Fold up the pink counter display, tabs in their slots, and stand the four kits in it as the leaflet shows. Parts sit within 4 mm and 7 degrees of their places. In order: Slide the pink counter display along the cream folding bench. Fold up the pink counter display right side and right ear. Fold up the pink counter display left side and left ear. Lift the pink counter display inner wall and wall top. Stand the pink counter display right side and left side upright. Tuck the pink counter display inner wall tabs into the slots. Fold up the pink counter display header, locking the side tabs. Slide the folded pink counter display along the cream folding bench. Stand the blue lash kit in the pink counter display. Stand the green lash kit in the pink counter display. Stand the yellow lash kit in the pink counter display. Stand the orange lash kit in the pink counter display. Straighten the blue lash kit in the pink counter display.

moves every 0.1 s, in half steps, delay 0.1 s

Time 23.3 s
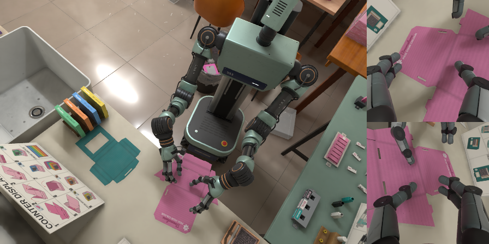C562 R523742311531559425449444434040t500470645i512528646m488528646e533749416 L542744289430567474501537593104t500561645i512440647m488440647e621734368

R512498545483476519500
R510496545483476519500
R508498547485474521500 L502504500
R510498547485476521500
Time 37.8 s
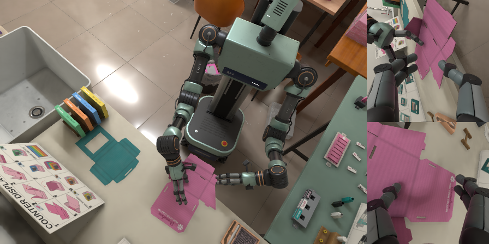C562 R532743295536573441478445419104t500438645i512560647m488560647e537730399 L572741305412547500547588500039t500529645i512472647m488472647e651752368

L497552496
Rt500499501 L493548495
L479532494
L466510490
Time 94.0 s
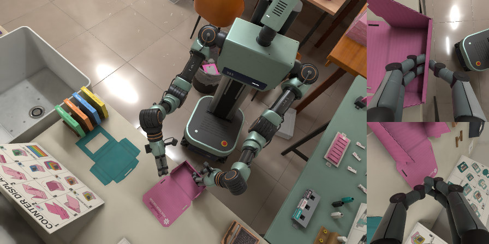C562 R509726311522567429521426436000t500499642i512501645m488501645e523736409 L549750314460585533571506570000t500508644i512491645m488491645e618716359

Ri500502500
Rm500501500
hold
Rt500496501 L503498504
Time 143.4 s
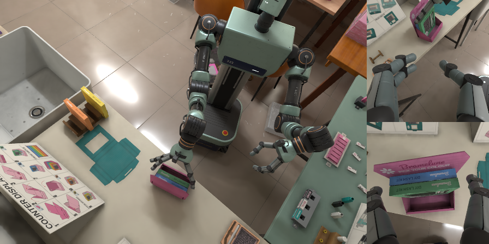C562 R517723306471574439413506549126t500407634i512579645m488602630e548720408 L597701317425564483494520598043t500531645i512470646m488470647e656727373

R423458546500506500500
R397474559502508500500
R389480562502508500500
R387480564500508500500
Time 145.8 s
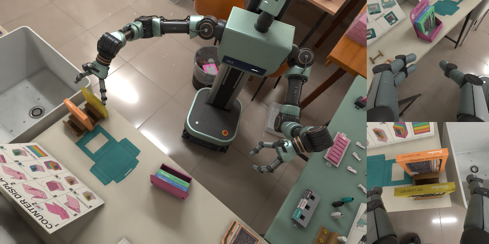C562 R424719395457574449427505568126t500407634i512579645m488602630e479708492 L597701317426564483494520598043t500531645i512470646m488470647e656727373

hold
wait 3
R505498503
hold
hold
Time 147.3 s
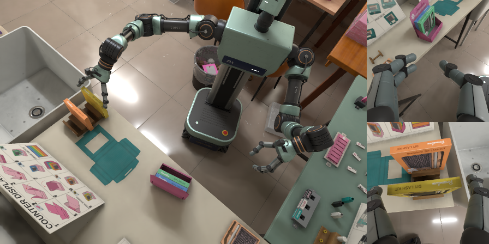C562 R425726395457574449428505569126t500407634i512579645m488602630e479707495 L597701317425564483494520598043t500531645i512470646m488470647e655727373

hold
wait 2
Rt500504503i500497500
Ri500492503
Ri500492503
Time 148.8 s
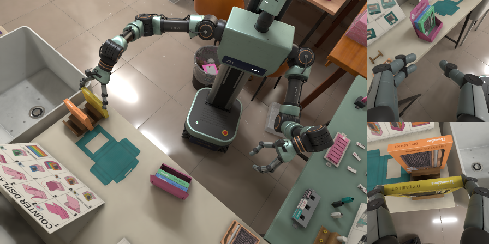C562 R425727395457574449428505569126t500410637i512564647m488602630e479707496 L597701317426564483494520598043t500531645i512470646m488470647e655727373

Rt500502502i500495500
Rt500503502i500482502
Rt500505503
Rt500507504
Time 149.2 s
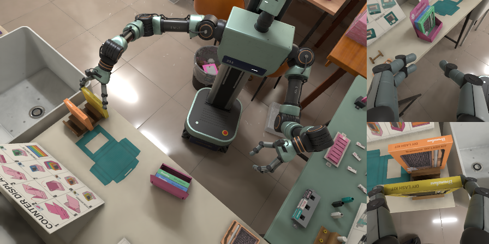C562 R425727395457574449428505569126t500409637i512562647m488602630e479707496 L597701317426564483494520598043t500531645i512470646m488470647e655727373

Rt500508504
Rt500509504
Rt500509504
hold
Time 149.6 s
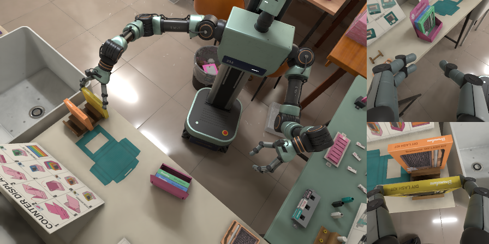C562 R425727395457574449428505569126t500411637i512561648m488602630e479707496 L597701317426564483494520598043t500531645i512470646m488470647e655727373

hold
hold
R503476504
R503454504
R505442503
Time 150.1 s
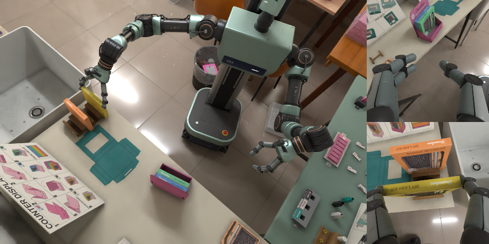C562 R425724395457574449428505569126t500411637i512561648m488602630e479707495 L596701317426564483494520598043t500531645i512470646m488470647e655727373

R505436503
R502418502
R504404499
R512398490
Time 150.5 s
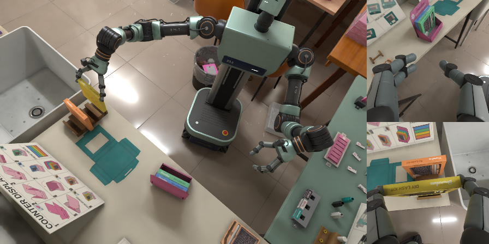C562 R425705395457574449428506569126t500411637i512561648m488602630e478710482 L597701317426564482494520598043t500531645i512470646m488470647e655727373

R528410473500498502500
R553444444500492502500
R573482418500490500500
R582498409500490500500
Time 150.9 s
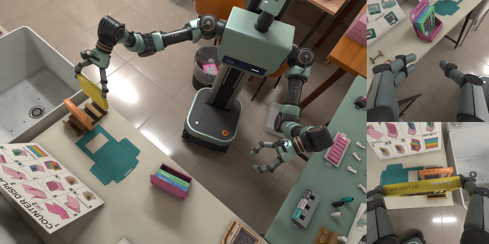C562 R433693386459574447425505566126t500412637i512561648m488602630e481710464 L597701317426564482494520598043t500531645i512470646m488470647e655727373

R583500406500490502500
R584500408500490502500
R584500408500490500500
R582500409498488500500
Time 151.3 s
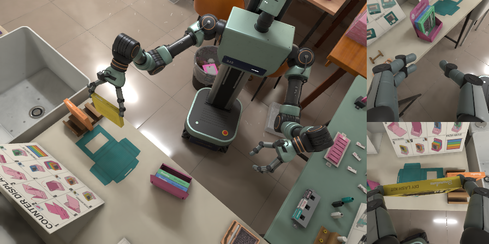C562 R451694365463575445420505560126t500412637i512561648m488602630e492715441 L597701317426564482494520598043t500531645i512470646m488470647e655727373

R583500406498488500500
R582500409500490500500
R584500410500490500500
R583500419498490500500
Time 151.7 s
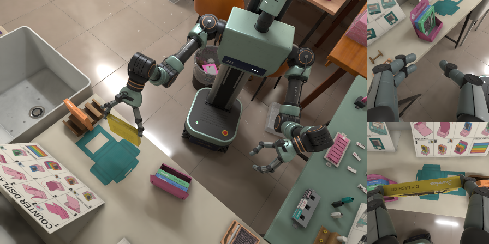C562 R469695344468575442415505553126t500412637i512561648m488602630e507714424 L597701317426564483494520598043t500531645i512470646m488470647e655727373

R584502424498492500500
R587502438
R590502448
R589500454
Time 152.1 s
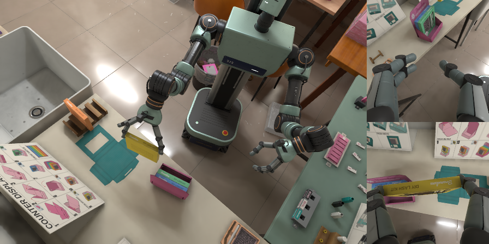C562 R488696328471575440413505549126t500412637i512561648m488602630e523712413 L597701317426564483494520598043t500531645i512470646m488470647e655727373

R590502456
R590502458
R590504458
R581510462
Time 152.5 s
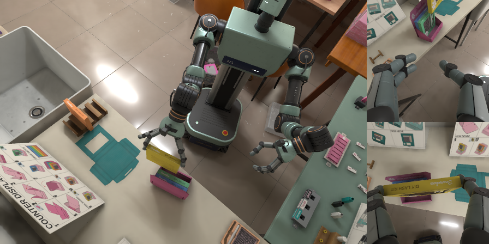C562 R510697317470574440413505549126t500412637i512561648m488602630e541710406 L597701317425564483494520598043t500531645i512470646m488470647e655727373

R569518466500498500500
R537526479
R511532494
R500524502
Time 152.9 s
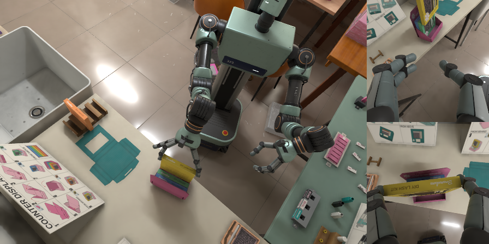C562 R520702311471574440413505549126t500411637i512561648m488602630e548710405 L597701317425564483494520598043t500531645i512470646m488470647e655727373

hold
hold
hold
hold
hold
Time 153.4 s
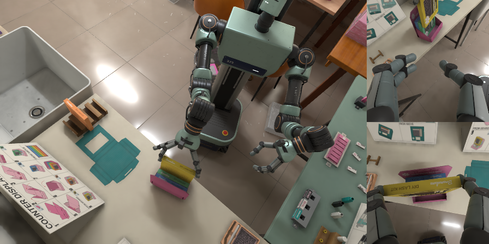C562 R520704311471574440413505548126t500411637i512561648m488602630e549712406 L597701317425564483494520598043t500531645i512470646m488470647e656727373

R498498502
R496498503
hold
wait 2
R501510504500500498500
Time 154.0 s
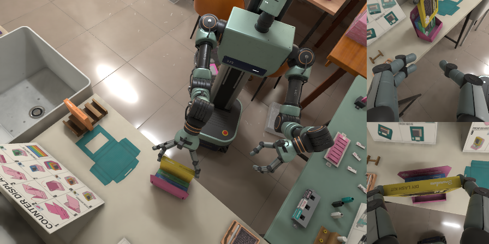C562 R519704311471574440413505548126t500411637i512561648m488602630e548712406 L597701317425564483494520598043t500531645i512470646m488470647e656727373

R499522506497502496500
R499530504
R498532502500500500500
R500532502
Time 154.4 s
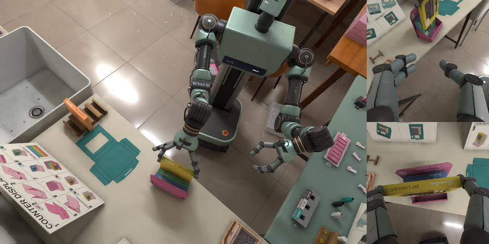C562 R519709312472574439413507549126t500412637i512561648m488602630e549716407 L597701317425564483494520598043t500531645i512470646m488470647e656727373

R500528502
R500516502
hold
hold
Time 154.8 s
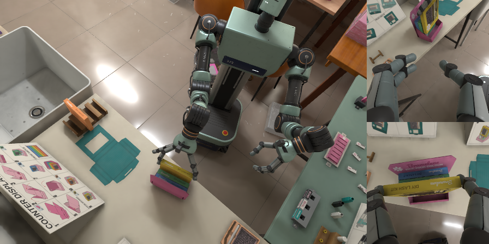C562 R519715311472574440413506549126t500412637i512561648m488602630e549720408 L597701317425564483494520598043t500531645i512470646m488470647e656727373

hold
hold
R500514502
R500528502500500502500
R500534500
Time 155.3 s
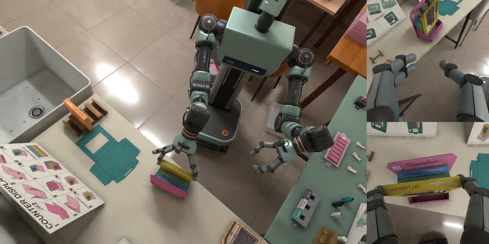C562 R519717311471574440413506549126t500412637i512561648m488602630e550721409 L597701317425564483494520598043t500531645i512470646m488470647e656727373

R500532500
R500530500
R498528500
R498520500
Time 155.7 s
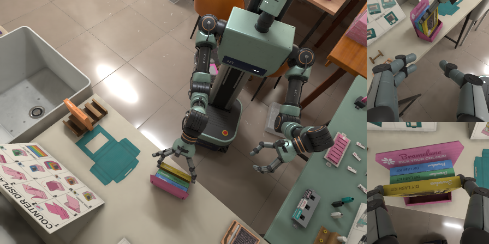C562 R519725311471574440413506549126t500411637i512561648m488602630e551725410 L597701317425564483494520598043t500531645i512470646m488470647e656727373

R498516500
R498510500
R498504498
hold
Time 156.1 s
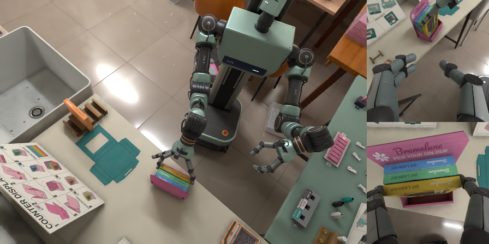C562 R519728310471574440413506549126t500412637i512561648m488602630e551727411 L597701317425564483494520598043t500531645i512470646m488470647e656727373

hold
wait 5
Rt500497498i500505501
Rt500496497i500504501
Rt500495496
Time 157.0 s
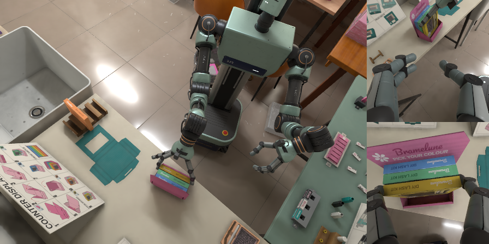C562 R519728310471574440413506549126t500411637i512562648m488602630e551727411 L597701317425564483494520598043t500531645i512470646m488470647e656727373

Rt500497497i500506499
Rt500499500i500509498
Ri500510497
Rt500500501i500510497
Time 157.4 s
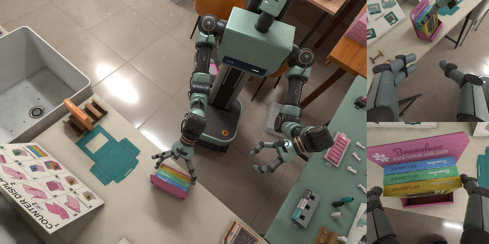C562 R519728310471574440413506549126t500407633i512569648m488602630e551727411 L597701317425564483494520598043t500531645i512470646m488470647e656727373

hold
hold
hold
R504478501
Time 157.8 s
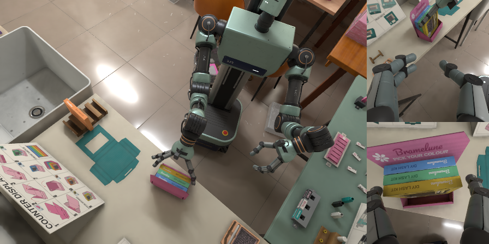C562 R519728310471574440413506549126t500407634i512579645m488602630e551727411 L597701317425564483494520598043t500531645i512470646m488470647e656727373

R503456504
R484444515500502500500
R458446530500504500500
R425458546500506500500
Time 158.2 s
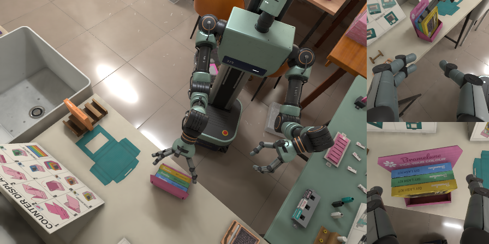C562 R518721311470574440413505549126t500407634i512579645m488602630e549723410 L597701317425564483494520598043t500531645i512470646m488470647e656727373

R398472556500506500500
R391480562500506500500
R387480564500508500500
R391482564500508500500
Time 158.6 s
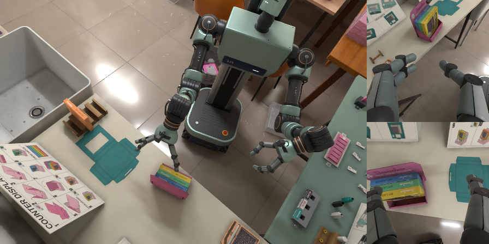C562 R497714322468574441416505553126t500407634i512579645m488602630e535724413 L597701317425564483494520598043t500531645i512470646m488470647e656727373

R394484565502508500500
R394490567502508500500
R392494569500508500500
R393498571500506500500
